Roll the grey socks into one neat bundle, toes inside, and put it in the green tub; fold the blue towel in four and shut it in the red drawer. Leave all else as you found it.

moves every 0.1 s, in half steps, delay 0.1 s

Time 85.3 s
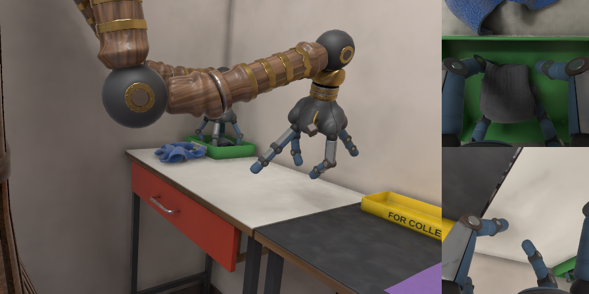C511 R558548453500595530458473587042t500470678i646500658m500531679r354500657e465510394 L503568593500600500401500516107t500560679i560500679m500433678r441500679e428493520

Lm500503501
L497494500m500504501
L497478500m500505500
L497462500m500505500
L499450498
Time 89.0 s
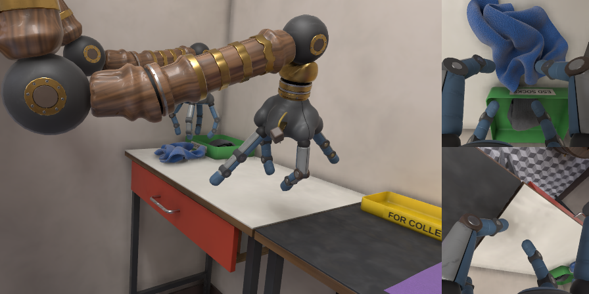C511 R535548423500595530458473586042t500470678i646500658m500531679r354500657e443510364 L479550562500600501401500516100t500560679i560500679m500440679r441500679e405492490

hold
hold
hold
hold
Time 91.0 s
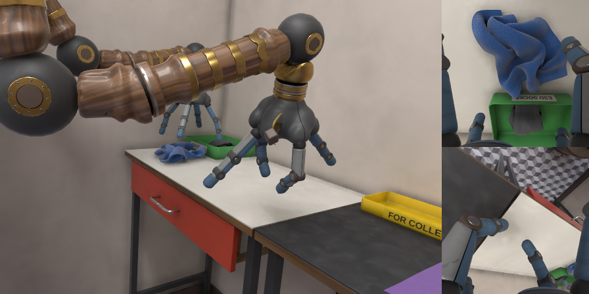C511 R533548421500595530458473586042t500470678i646500658m500531679r354500657e440510361 L477551560500600500401500516195t500610679i644500659m500391679r356500659e403492487

L493502497500498500500t500489500m500506500
L486506498500494500500t500487500m500511500
L482508498500492500500t500489499m500511499
L482508498500492500500t500493499m500510499
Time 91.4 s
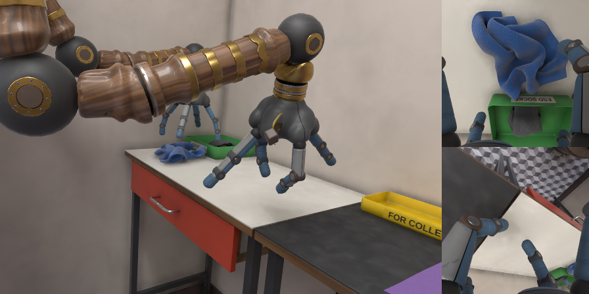C511 R533548421500595530458473586042t500470678i646500658m500531679r354500657e440510361 L476552560500600500401500513184t500601679i646500658m500397680r354500658e402493486

L483506497500490500500t500495500m500510500
L483506497500490500500t500495500m500512500
L482508495500492500500t500494500m500512500
L481510497500492500500t500493500m500511500
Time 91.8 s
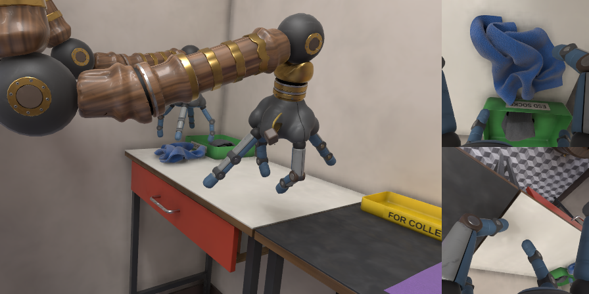C511 R533548421500595530458473586042t500470678i646500658m500531679r354500657e440510361 L472554560500600500400500506163t500592679i646500658m500410679r354500657e399495485

L482508498500490500500t500493500m500512500
L483506497500490500500t500493500m500510500
L482508495500492500500t500492500m500505500
L481510497500492500500t500492500m500503500
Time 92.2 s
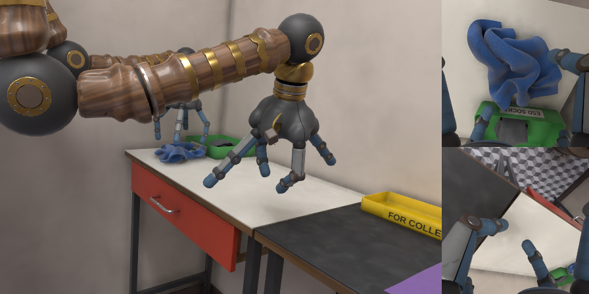C511 R533548421500595530458473586042t500470678i646500658m500531679r354500657e440510361 L468556559500600500400500499140t500584679i646500658m500424679r354500657e397497483

L486520498500494500500t500492500m500502500
L494534499t500501500i499500501m500506500r501500501
L497546500t500493500i495500504m500518498r505500505
L499548498t500498500i500500499m500499500r500499500
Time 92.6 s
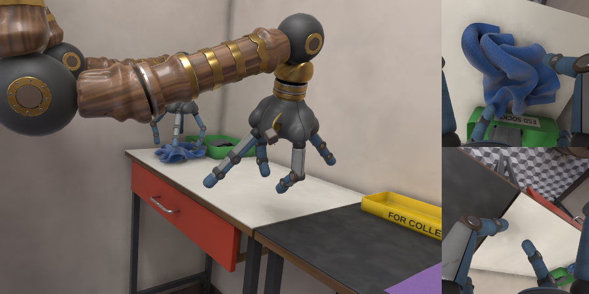C511 R533548421500595530458473586042t500470678i646500658m500531679r354500657e441510361 L466561559500600500400500495128t500575679i646500658m500428679r354500658e395498482

L509536482t500493500i500500499m500506500r500500499
L526514453t500499500i503500497m500490501r497500497
L536502433t500501500i502500499m500492500r498500498
L540500428t500502500i501500500m501489501
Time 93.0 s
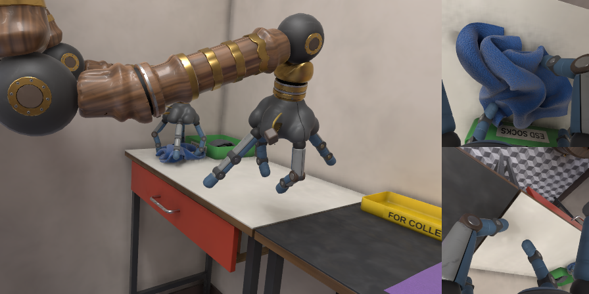C511 R533548421500596530458473587042t500470678i646500658m500531679r354500657e441510361 L469568554500600500400500495115t500571679i645500658m499435678r355500658e394499481

L541500430t500501500m501491500
L540502431m502494500
L538502429
L538500429t500499500m501500500
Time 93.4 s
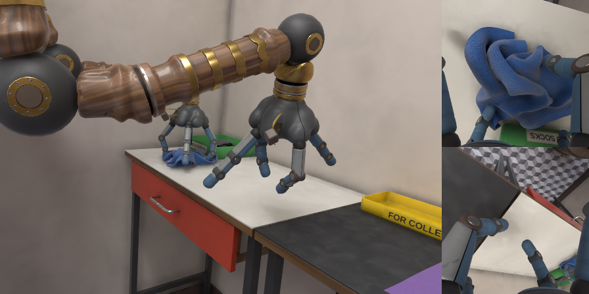C511 R533548421500595530458473586042t500470678i646500658m500531679r354500657e441510361 L478568539500600501400500494128t500572679i646500658m499425679r354500657e395500475

L538500429t500495499i498500502m501508500r503500503
L540500431t500491499i494500505m501515500r506500505
L540500431t500489499i493500506m501517499r508500506
L541500430i492500506m501511500r508500506
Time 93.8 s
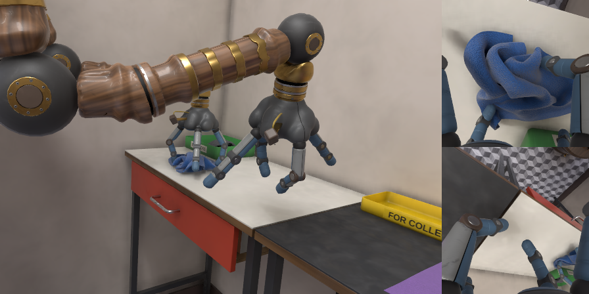C511 R533548421500595530458473586042t500470678i646500658m500531679r354500657e441510361 L487568524500600501400500494117t500568678i644500660m499431678r356500659e397500470

L540500428t500494500i492500506m501506500r508500506
L540500431t500495500i492500506r508500505
L538500432i493500505r507500505
L540498431i497500502r504500503e530486477
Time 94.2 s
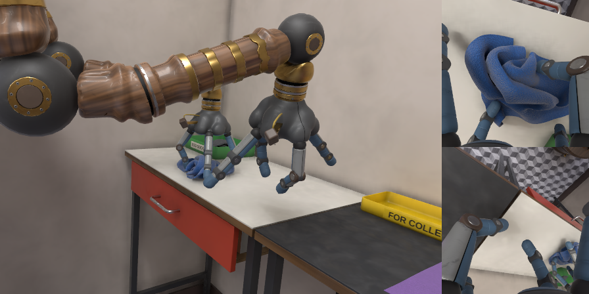C511 R533548421500595530458473586042t500470678i646500658m500531679r354500657e441510361 L496568509500600501400500494096t500559678i634500667m499443677r366500667e401498467

L528482449i502500498m501499501r498500499
L511458478i505500496r495500497
L500440500t500499501i507500495m500499501r493500495
L497436502t500505501i513500490m500496501r487500490
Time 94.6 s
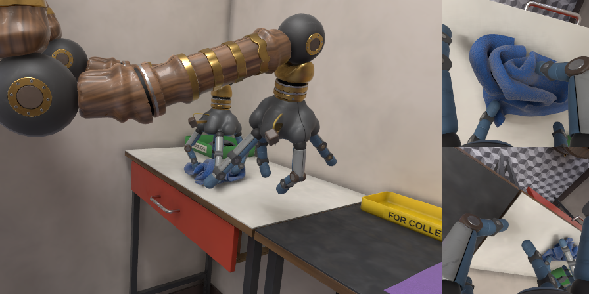C511 R533548420500595530458473586042t500470678i646500658m500531679r354500657e441510361 L503564499500600501400500495095t500557678i633500668m500443678r368500668e404497463

L498452501t500511501m500490501r489500491
Lt500515500m500486500
hold
hold
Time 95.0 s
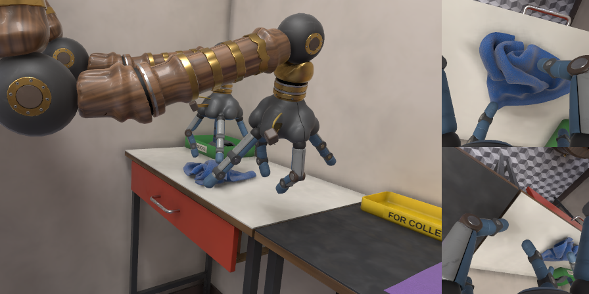C511 R533548421500595530458473586042t500470678i646500658m500531679r354500657e441510361 L503555499500600500400500495113t500567679i645500658m500434679r355500658e405496463

L496498501
hold
hold
L482500523499522498500t500498500m500502500
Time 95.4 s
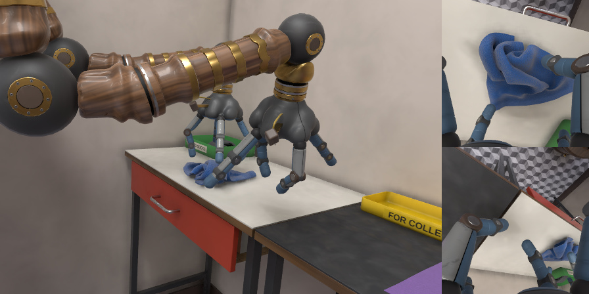C511 R533548421500595530458473586042t500470678i646500658m500531679r354500657e441510361 L503555499500600500400500495124t500572679i646500658m500428679r355500658e405496463

L469502546499546498500t500492500m500507500
L459504560498554497500t500488500m500512500
L457502564498556497500t500488500m500512500
L453504565498556497500t500488500m500512500
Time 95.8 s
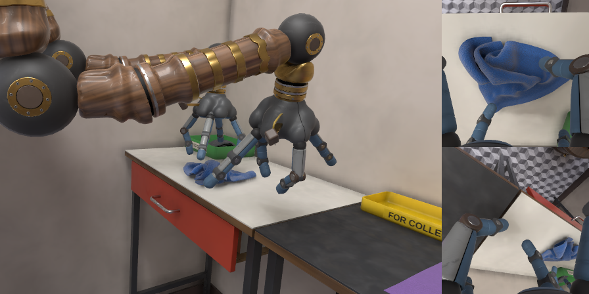C511 R533548420500595530458473586042t500470678i646500658m500531679r354500657e441510361 L497555507501600499403501523111t500565679i646500658m500434679r355500658e401498467

L454502566499556498500t500488500m500512500
L455502565499554498500t500488500m500512500
L456502563498554497500t500499500m500503500
L458502559499548496500t500494499i498500501m500509498r502500502
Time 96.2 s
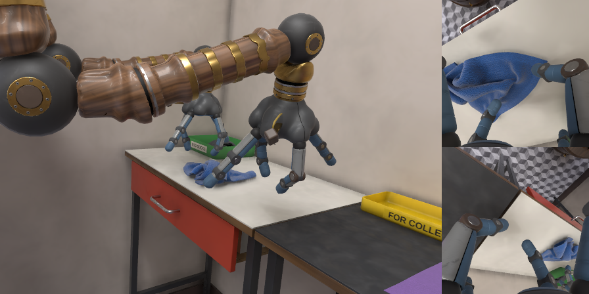C511 R533548421500595530458473586042t500470678i646500658m500531679r354500657e441510361 L488556521502600497421504562082t500550679i646500658m500448679r355500658e396500473

L465502551500538497500t500498500i500500499m500502500r499500500
L479502529502520499500t500495500i501500499m500504500
Lt500496499i501500500m500506499r500500501
Lt500487496i497500503m500519494r506500505
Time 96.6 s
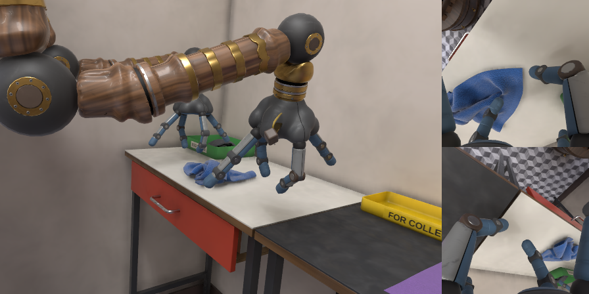C511 R533548421500595530458473586042t500470678i646500658m500531679r354500657e441510361 L481557532503600495442506581073t500546679i645500658m500453678r354500657e392500477

L499498498500500500500t500499500i500500501m500502500r501500500
Lt500504502i501500499m500495502r498500498
Lr497500497
L498502501t500499501m500500502r494500495
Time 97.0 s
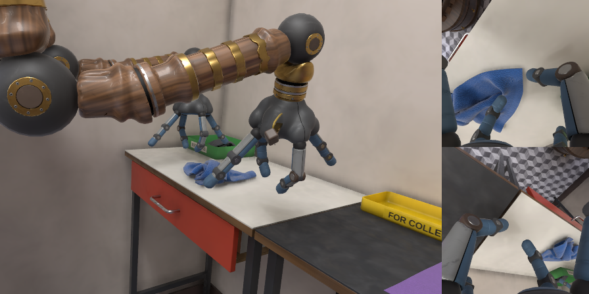C511 R533548421500595530458473586042t500470678i646500658m500531679r354500657e441510361 L481557532503600495442506582062t500542678i646500658m500460677r360500663e392500477

L498522501t500495500
L497542502m500505500
L497546502t500495500m500506500
L498540504502502499500t500495500m500506500
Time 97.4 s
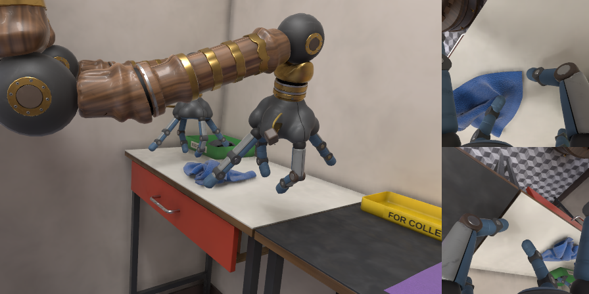C511 R533548421500595530458473586042t500470678i646500658m500531679r354500657e441510361 L481562532503600495442506581060t500540679i643500660m500460679r355500659e392500477

L498532501t500495500m500505500
L497524500t500495500m500506500
L497512500t500495500m500506500
Lt500496501m500505500
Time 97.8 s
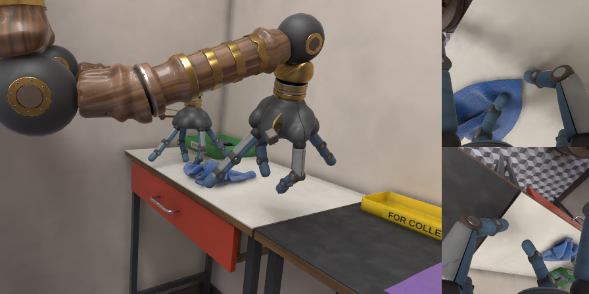C511 R533548421500595530458473586042t500470678i646500658m500531679r354500657e441510361 L481569533503600496443505582047t500533678i643500660m500466679r354500658e392500477

Lt500496501m500506500
Lt500496500m500505500
Lt500495500m500505500
Lt500496500m500505500
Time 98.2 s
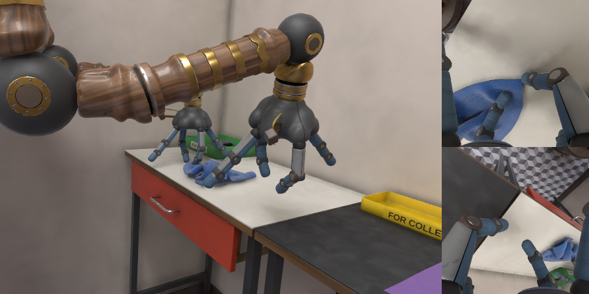C511 R533548421500595530458473586042t500470678i646500658m500531679r354500657e441510361 L481569533503600497443504582035t500528679i643500660m500473679r354500658e392500477

Lt500496500m500505500
Lt500496500m500504500
Lm500504501
Lt500497501m500504501
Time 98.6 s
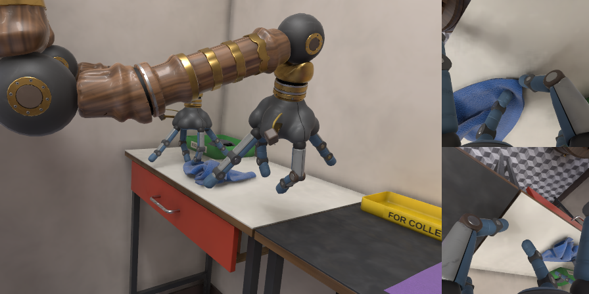C511 R533548421500595530458473586042t500470678i646500658m500531679r354500657e441510361 L481570533503600496443505582023t500522678i643500660m500479678r354500658e392501477

Lt500497501m500504501
Lt500496501m500504501
Lt500496500m500504500
Lt500496500m500505500
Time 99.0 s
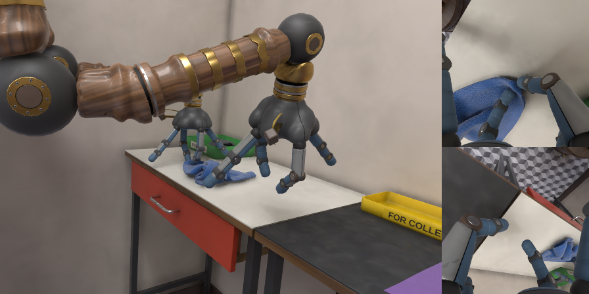C511 R533548420500595530458473586042t500470678i646500658m500531679r354500657e441510361 L481569533504600496443505582013t500517679i643500660m500484679r354500658e392501477

Lt500495500m500504500
Lm500504501
Lt500495500m500498500
Lt500494500m500498500
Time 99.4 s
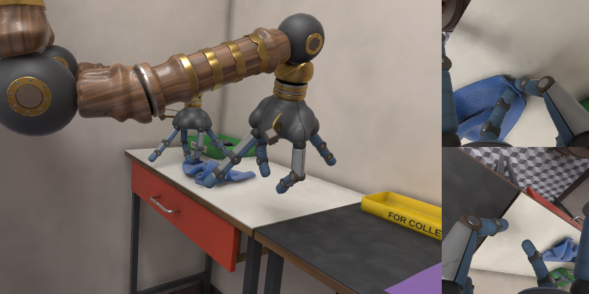C511 R533548421500595530458473586042t500470678i646500658m500531679r354500657e441510361 L481569533504600496443505582004t500513679i643500660m500489679r354500658e392501477

Lt500493499
Lt500492495i501500499m500514494r501500501
Lt500485488i498500502m500527484r505500504
Lt500478483i494500505m500536475r509500507
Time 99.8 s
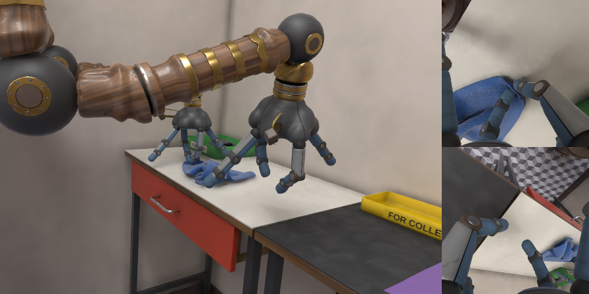C511 R533548421500595530458473586042t500470678i646500658m500531679r354500657e441510361 L481569533504600496443505582002t500509680i643500660m500486679r354500658e392501477

Li492500506r508500507
Li492500506r508500506
L496502501i494500504r508500506
L497480500500498500500i498500501r508500506
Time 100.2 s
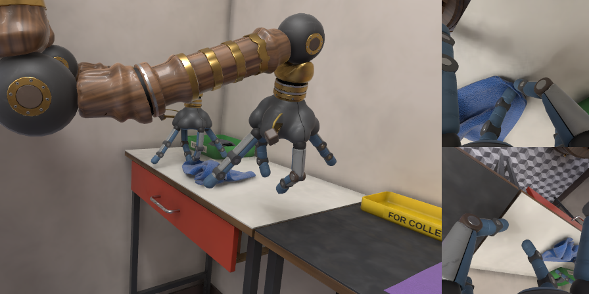C511 R533548420500595530458473586042t500470678i646500658m500531679r354500657e441510361 L481569533504600496443505582001t500510679i632500669m500489678r364500666e392501477

L497452500502492496500r508500505
L500424497507482485500i502500498r505500503
L498408494511474478500r502500501
L498400494513470474500r503500502
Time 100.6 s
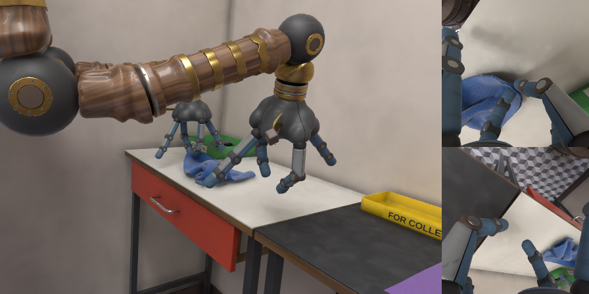C511 R533548421500595530458473586042t500470678i646500658m500531679r354500657e441510361 L482560533509600499438506578001t500510679i625500674m500489678r374500672e389502475

L501396494512468472500r504500502
L505396497512468472500r503500502
L505396497511468473500
L505396494511470473500i506500496r502500501
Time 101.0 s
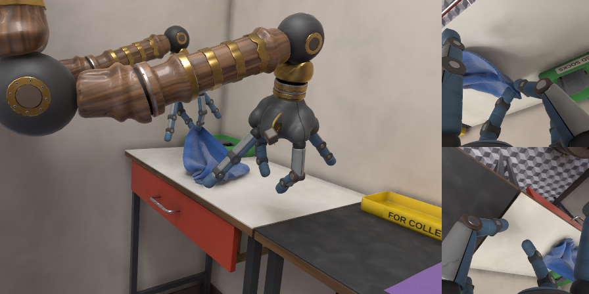C511 R533548420500595530458473586042t500470678i646500658m500531679r354500657e441510361 L483537532528595513423514562001t500510679i623500675m501489678r377500674e381506469

L505396494509472474500r500500499
L508394494507476475500r499500499
L511394495504482478500r501500500
L512396496502484479500r504500502e529492499
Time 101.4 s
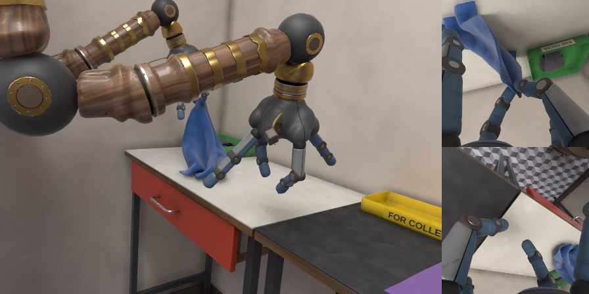C511 R533548421500595530458473586042t500470678i646500658m500531679r354500657e441510361 L485514532541587527415526546001t500510679i624500674m502489678r377500674e379507467

L512396496502484479500
L513396494502484479500r504500502
L511396495504484478500r503500501
L510398493504484478500
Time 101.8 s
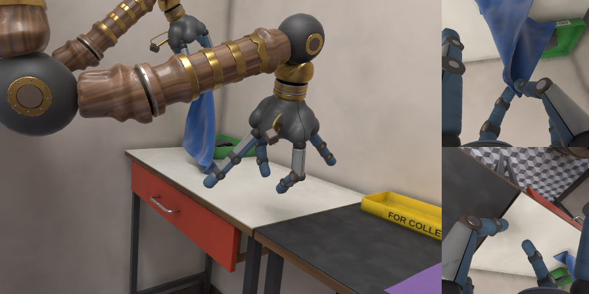C511 R533548421500595530458473586042t500470678i646500658m500531679r354500657e441510361 L488491531551579534415539536001t500510679i624500674m502489679r381500676e385505468

L511404495503486481500r502500501
L507440495502492489500
hold
Lr501500500
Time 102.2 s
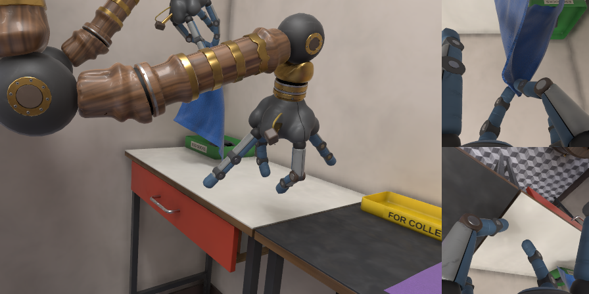C511 R533548421500595530458473586042t500470678i646500658m500531679r354500657e441510361 L491472530557571541418550529001t500510679i624500674m502489679r383500677e392502469

hold
L496498501499500498500
hold
hold
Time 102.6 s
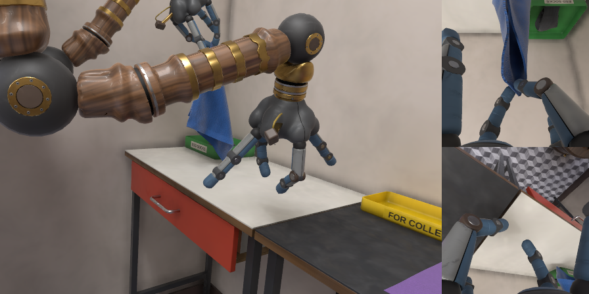C511 R533548421500595530458473586042t500470678i646500658m500531679r354500657e441510361 L491472530558571541418550528001t500510679i624500674m502489679r385500677e392502469

hold
hold
hold
hold
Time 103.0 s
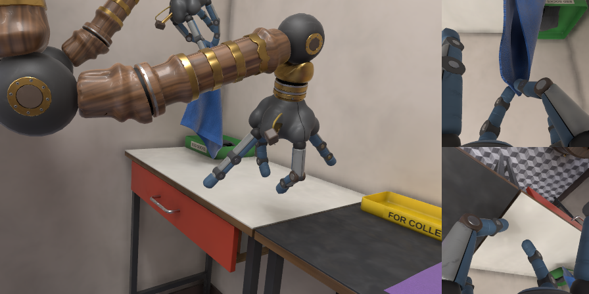C511 R533548421500595530458473586042t500470678i646500658m500531679r354500657e441510361 L491472530558571541418550528001t500510679i624500674m502489679r385500677e392502469

hold
hold
hold
hold
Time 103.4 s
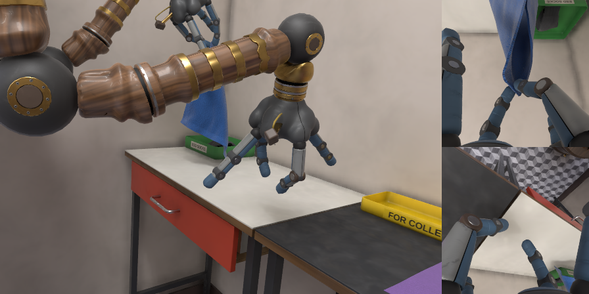C511 R533548421500595530458473586042t500470678i646500658m500531679r354500657e441510361 L491472530558571541418550528001t500510679i624500674m502489679r385500677e392502469

hold
L497530500500500503500
L498562501496500505500
L498574501496500505500
